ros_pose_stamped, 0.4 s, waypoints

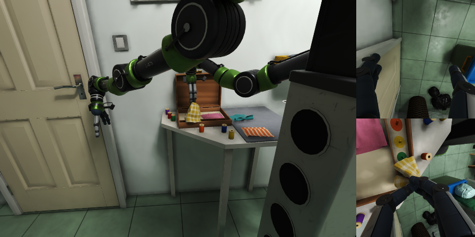R 584 185 931, -39 -1 -92, -92 1 39, 0, tips 0 -4 144, 12 -3 145, -12 4 148. L 530 683 818, 0 0 -100, -100 0 0, 126, tips 0 75 145, 12 -74 147, -12 -74 147. Base. Camera -313 316 1200, 92 -5 -39, -7 -100 -4
right_pose: {position: {x: 0.5840, y: 0.1847, z: 0.9306}, orientation: {x: 0.689, y: -0.697, z: -0.137, w: 0.143}}
right_gripper: {position: 0.0000}
right_thumb: {thumb_x: 0.0000, thumb_y: -0.0037, thumb_z: 0.1442}
right_index: {index_x: 0.0115, index_y: -0.0034, index_z: 0.1448}
right_middle: {middle_x: -0.0115, middle_y: 0.0036, middle_z: 0.1479}
left_pose: {position: {x: 0.5298, y: 0.6829, z: 0.8179}, orientation: {x: 0.707, y: -0.707, z: 0.000, w: 0.002}}
left_gripper: {position: 0.1261}
left_thumb: {thumb_x: 0.0000, thumb_y: 0.0752, thumb_z: 0.1454}
left_index: {index_x: 0.0115, index_y: -0.0741, index_z: 0.1465}
left_middle: {middle_x: -0.0115, middle_y: -0.0741, middle_z: 0.1465}
base: {forward: 0.0000, left: 0.0000, turn_left: 0.000}

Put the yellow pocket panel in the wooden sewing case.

right_pose: {position: {x: 0.6534, y: 0.1844, z: 0.8454}, orientation: {x: 0.699, y: -0.708, z: -0.069, w: 0.073}}
right_thumb: {thumb_x: 0.0000, thumb_y: 0.0228, thumb_z: 0.1264}
right_index: {index_x: 0.0115, index_y: -0.0228, index_z: 0.1326}
right_middle: {middle_x: -0.0115, middle_y: -0.0222, middle_z: 0.1329}
left_pose: {position: {x: 0.5297, y: 0.6829, z: 0.8178}, orientation: {x: 0.707, y: -0.707, z: 0.000, w: 0.002}}
base: {forward: 0.0000, left: -0.0001, turn_left: 0.000}
